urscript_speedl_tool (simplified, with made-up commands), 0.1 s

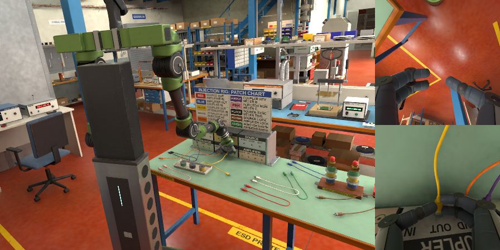R 210 808 1634, 1 97 23, -85 -11 51, 4, tips 0 -9 126, 12 12 130, -12 12 131. L -521 727 1712, -4 96 27, -99 0 -11, 26, tips 0 22 129, 12 -21 131, -12 -21 131. Base. Camera 838, -3 33 94, 100 9 0

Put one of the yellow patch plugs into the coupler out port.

right: speedl(in_tool([-0.043, 0.005, 0.007, 0.00, 0.00, 0.00]), a=5)
right: rq_move(255)
right: set_thumb([0.000, 0.000, 0.000])
right: set_index([0.000, 0.000, 0.000])
right: set_middle([0.000, 0.000, 0.000])
left: speedl(in_tool([0.000, 0.000, 0.000, 0.00, 0.00, 0.00]), a=5)
left: rq_move(202)
left: set_thumb([0.000, 0.000, 0.000])
left: set_index([0.000, 0.000, 0.000])
left: set_middle([0.000, 0.000, 0.000])
set_base([0.000, 0.000, 0.00])
